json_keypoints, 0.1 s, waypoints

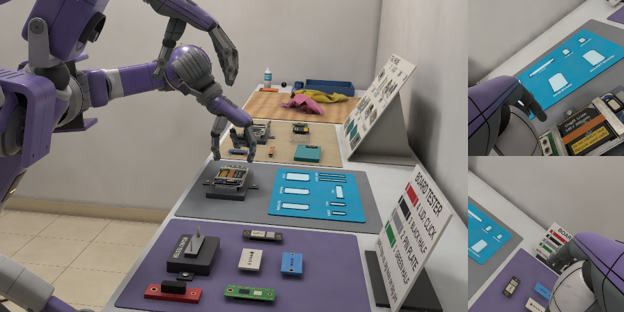R 442 -199 282, 0 0 -100, 100 0 0, 96, tips 15 -12 123, 21 106 124, 4 106 125, -13 107 122. L 498 130 62, 2 -1 -100, -100 7 -2, 39, tips 15 -9 125, 15 -84 126, 6 -44 75, -10 -40 66. Base. Camera 554 -1121 396, -4 97 -26, 100 6 4
{"right": {"points": [441.9, -198.7, 402.2, 384.0, -198.7, 282.1, 500.0, -198.8, 282.3], "thumb": [14.9, -12.0, 123.1], "index": [21.1, 105.6, 124.2], "middle": [3.9, 106.3, 125.3], "ring": [-12.6, 106.7, 121.6]}, "left": {"points": [496.5, 130.9, 181.7, 468.7, 132.4, 61.3, 527.9, 128.1, 62.2], "thumb": [15.3, -9.4, 124.5], "index": [15.3, -84.0, 125.6], "middle": [6.0, -43.6, 74.6], "ring": [-10.0, -40.2, 66.3]}, "base": [0.0, 0.0, 0.000]}

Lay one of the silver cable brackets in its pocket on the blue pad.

{"right": {"points": [441.9, -199.0, 401.9, 384.0, -198.9, 281.9, 500.0, -199.0, 282.0]}, "left": {"points": [496.9, 126.9, 160.8, 468.7, 129.1, 40.3, 528.7, 125.2, 41.2], "thumb": [14.4, -8.3, 124.5], "index": [15.4, -84.0, 124.8], "middle": [6.0, -42.8, 74.2], "ring": [-9.4, -40.2, 65.9]}, "base": [-0.7, 0.0, 0.000]}
